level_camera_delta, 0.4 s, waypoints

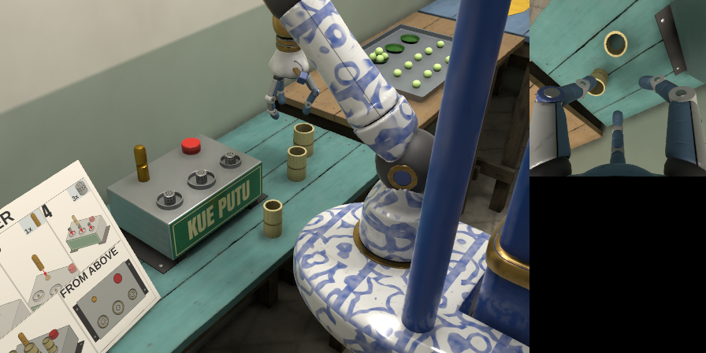R 51 672 1244, 0 100 -1, -98 0 22, 69, tips 0 -43 147, 37 21 146, -37 21 146. Base. Camera 1573, 0 57 82, 100 0 0

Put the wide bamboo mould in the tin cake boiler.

R541540551500514500501i500500500m500500500 B500500500
